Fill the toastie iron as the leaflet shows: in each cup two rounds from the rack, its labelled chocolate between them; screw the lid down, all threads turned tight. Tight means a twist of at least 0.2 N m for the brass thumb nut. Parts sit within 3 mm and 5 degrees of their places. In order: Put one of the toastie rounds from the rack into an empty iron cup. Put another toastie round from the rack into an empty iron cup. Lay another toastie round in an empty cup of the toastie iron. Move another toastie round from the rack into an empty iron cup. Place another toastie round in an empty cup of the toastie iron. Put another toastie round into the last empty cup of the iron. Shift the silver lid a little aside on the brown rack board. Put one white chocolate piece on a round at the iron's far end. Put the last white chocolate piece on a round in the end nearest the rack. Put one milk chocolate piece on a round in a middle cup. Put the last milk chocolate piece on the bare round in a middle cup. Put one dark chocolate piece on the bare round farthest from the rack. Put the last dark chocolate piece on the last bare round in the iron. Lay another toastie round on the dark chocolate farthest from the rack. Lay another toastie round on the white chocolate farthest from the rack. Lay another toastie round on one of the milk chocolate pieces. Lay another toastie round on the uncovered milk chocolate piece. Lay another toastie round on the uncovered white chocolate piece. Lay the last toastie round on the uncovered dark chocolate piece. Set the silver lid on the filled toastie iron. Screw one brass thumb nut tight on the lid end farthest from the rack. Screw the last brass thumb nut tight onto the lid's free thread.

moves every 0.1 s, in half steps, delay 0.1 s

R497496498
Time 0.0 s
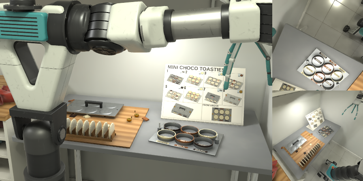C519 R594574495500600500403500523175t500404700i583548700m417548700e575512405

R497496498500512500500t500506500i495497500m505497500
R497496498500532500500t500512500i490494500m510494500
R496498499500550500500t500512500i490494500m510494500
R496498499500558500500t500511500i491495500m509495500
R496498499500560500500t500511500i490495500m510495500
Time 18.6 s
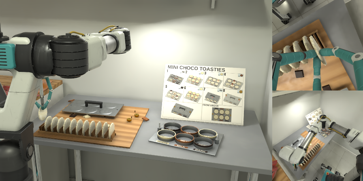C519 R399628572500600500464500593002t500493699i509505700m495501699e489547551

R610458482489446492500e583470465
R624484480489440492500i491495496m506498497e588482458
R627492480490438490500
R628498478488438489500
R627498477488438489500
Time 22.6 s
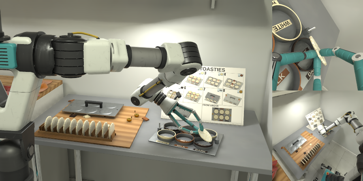C519 R574647544577553465488458410002t500493699i509505700m495502699e545556498

R496530499
R497528498t500503499i493496498m504499499
R498516499t500501500i498499500m501500500
Rt500499500i501500500m499500500
Ri501500500m499501500
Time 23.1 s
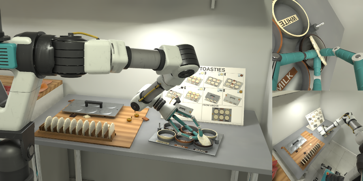C519 R574653544577553465488458410004t500493699i510506701m494502699e543559501

Rt500498500i501501500m498501500
Rt500497500i501501500m498502500
Rt500494500i504503499m494504500
Rt500491500i506503499m492506500
Rm493505500
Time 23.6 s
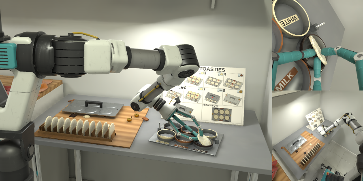C519 R574654544577553465488458410014t500487699i513508700m489505699e543559501

Rt500495501
hold
Rm499501500
hold
hold
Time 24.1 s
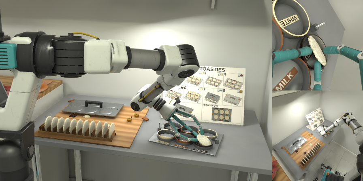C519 R574654544577553465488458410026t500480700i517510700m483510699e543559501

R489490502
R478480506e496492512
R471470509
R471458509t500502500i498499500m502499501
R472440507507502508500t500505499i495497499m504498499
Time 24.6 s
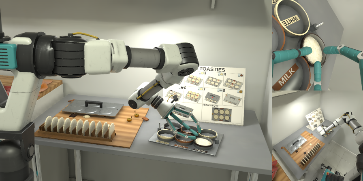C519 R570650546577553465488458410025t500481700i517510700m484510699e543557502

R468422506515508516500t500502500i498499500m501499500
R441422509531520523500
R410436510542534521500
R384456516549546514500e501480498
R374472516548552509500e494488515
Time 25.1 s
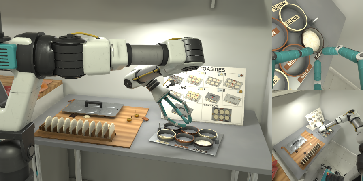C519 R558638548565568468481474405021t500483700i515509700m485509699e547551495

R368478517549554504500e491492523
R368484514549554504500e489498524
R368484514548554503500e488498526
R368484514546556505500e485498531
R368484514544558505500e483494537
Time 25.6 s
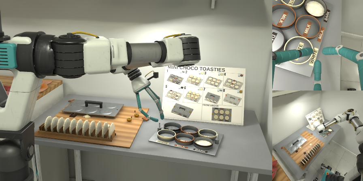C519 R529635552551582473445507417021t500483700i515509700m485509699e545550500

R368486514541558505500
R369486515538560506500
R369486515535562506500
R369488515532564507500
R368490514531564508500
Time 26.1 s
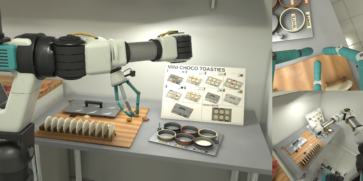C519 R497633557536591480413526459021t500483700i515509700m485509699e538549512

R368490514530566510500e465500547
R369490515530566510500e463498547
R368490514528566509500e457500551
R368492514526566509500e455506551
R368492514524566508500e451508553
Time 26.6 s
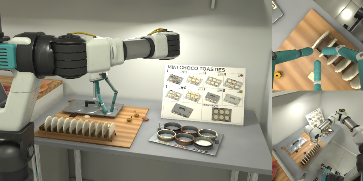C519 R470632561524596486403525505021t500483700i515509700m485509699e531549522

R368494514521566508500e449508552
R368496514518568509500
R368496517517568510500
R368496517514568511500
R366496516513568510500
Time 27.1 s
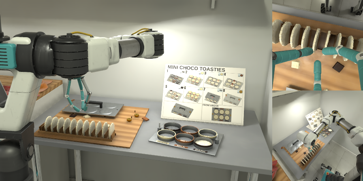C519 R438631566511599492420514559021t500483700i515509700m485509699e514551537

R366498516513570510500e424512548
R368500514513568510500
R373508513513566510500
R387518511510558510500
R417528508507544508500
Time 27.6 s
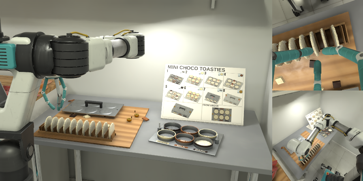C519 R412632569503600497454504589021t500483700i515509700m485509699e500554546

R449532505506526505500
R477524501503512502500
hold
hold
hold
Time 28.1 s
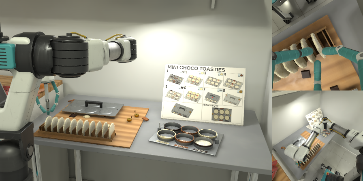C519 R403637571500600499469501595021t500483700i515509700m485509699e492559549

hold
R498516499
R498536499
R498548496
R498546496
R497530498e502512497
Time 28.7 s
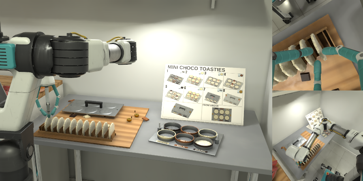C519 R403642571500600499469501595021t500483700i515509700m485509699e492562548

hold
hold
Rt500504500i497498500m502499500
Rt500506500i496497500m504498500
Rt500506500i495497500
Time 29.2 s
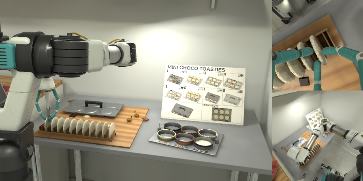C519 R403646570500600500469500595018t500485700i513508700m486508699e492563548

Rt500506500i495497500m504498500
Rt500506500i495497500m504498500
Rt500501499i499500499m504498500
Ri500500499m504498500
Rm504498500
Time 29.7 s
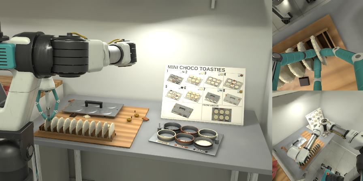C519 R403646570500600500469500595007t500491700i510506700m491505700e492563548

Rm505497500
Rt500499501m505497500
Rt500502499i496497498m504498498
Rt500505498i492495497m506497496
hold
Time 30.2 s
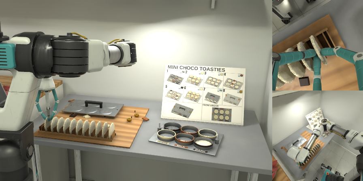C519 R403646570500600500469500595004t500491699i511506699m495502699e492563548

hold
hold
hold
R498480499
R498456499
R501422498
